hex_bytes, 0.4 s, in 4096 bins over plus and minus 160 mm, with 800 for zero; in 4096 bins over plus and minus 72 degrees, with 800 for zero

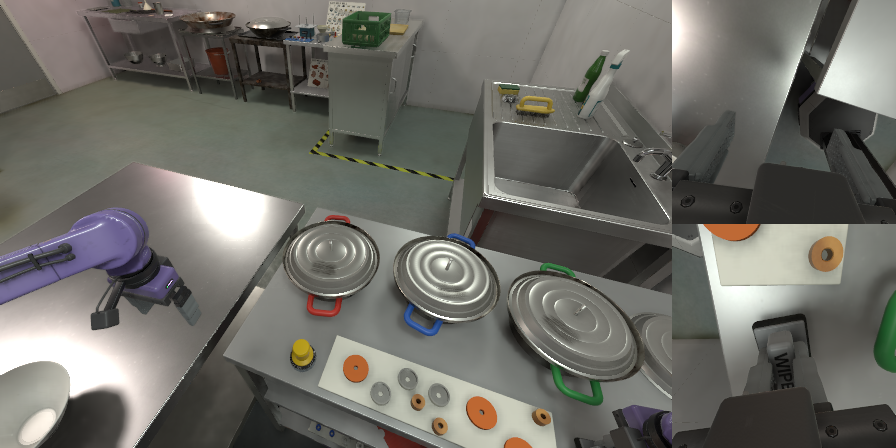R 472 631 76, 0 100 0, 18 0 98, 21. L -324 511 285, 0 100 0, 97 0 -22, 94. Base. Camera 682, 0 70 72, 100 0 0

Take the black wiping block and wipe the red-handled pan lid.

A3D9FF5778077FB9A7FEE800800800800800800000800800800
